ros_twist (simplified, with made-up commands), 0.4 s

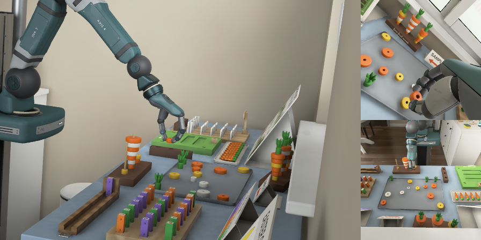R 586 -35 123, 1 0 -100, 99 -10 1, 15, tips 15 32 124, 24 62 125, 7 62 125. Base. Camera 1016 -1806 515, -22 96 -18, 97 24 10

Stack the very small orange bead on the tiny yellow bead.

twist: {linear: {x: -0.120, y: -0.171, z: 0.081}, angular: {x: -0.01, y: 0.02, z: -0.37}}
gripper: {position: 0.000}
thumb: {thumb_x: 0.000, thumb_y: 0.000, thumb_z: 0.000}
index: {index_x: 0.000, index_y: 0.000, index_z: 0.000}
middle: {middle_x: 0.000, middle_y: 0.000, middle_z: 0.000}
cmd_vel: {linear: {x: 0.000, y: 0.000}, angular: {z: 0.000}}
